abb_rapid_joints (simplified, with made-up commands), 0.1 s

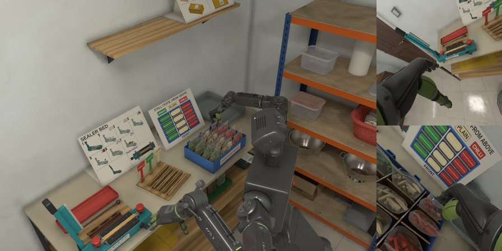R joints 99 88 -107 80 93 -52 1, 436 -590 108, -12 5 -99, 98 -16 -12, 2, tips 15 38 124, 21 55 125, 4 54 125, -10 40 66, -21 39 59. L joints 50 113 -15 131 106 -75 33, 307 358 345, 0 0 -100, -100 0 0, 96, tips 15 12 123, 21 -106 124, 4 -106 125, -13 -107 122, -28 -104 102. Torso joints 398. Base. Camera -59 1019 1361, 31 -74 -60, -93 -37 -4
T_ROB_R: MoveAbsJ [98.6,88.1,-106.9,80.1,92.6,-52.0,1.2], v10, fine, tool0;
T_ROB_R: g_MoveTo 2.3;
T_ROB_R: Set_thumb [14.5,37.5,124.3];
T_ROB_R: Set_index [21.2,55.3,124.9];
T_ROB_R: Set_middle [3.9,54.2,124.7];
T_ROB_R: Set_ring [-9.8,40.0,66.1];
T_ROB_R: Set_little [-21.2,39.3,59.1];
T_ROB_L: MoveAbsJ [50.0,112.6,-15.0,130.9,106.5,-75.1,33.2], v10, fine, tool0;
T_ROB_L: g_MoveTo 96.0;
T_ROB_L: Set_thumb [15.0,12.0,123.1];
T_ROB_L: Set_index [21.1,-105.7,124.2];
T_ROB_L: Set_middle [4.0,-106.2,125.3];
T_ROB_L: Set_ring [-12.6,-106.9,121.5];
T_ROB_L: Set_little [-28.2,-104.4,102.2];
Set_torso [397.8];
Set_base [0.0,0.0,0.0];

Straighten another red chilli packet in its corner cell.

T_ROB_R: MoveAbsJ [98.7,88.1,-106.8,80.2,92.6,-52.0,1.2], v10, fine, tool0;
T_ROB_R: g_MoveTo 28.7;
T_ROB_R: Set_thumb [15.6,23.8,123.8];
T_ROB_R: Set_index [24.9,70.0,125.4];
T_ROB_R: Set_middle [7.6,70.5,125.1];
T_ROB_R: Set_ring [-9.8,40.4,65.5];
T_ROB_R: Set_little [-21.4,39.8,58.9];
Set_base [0.0,0.1,0.0];
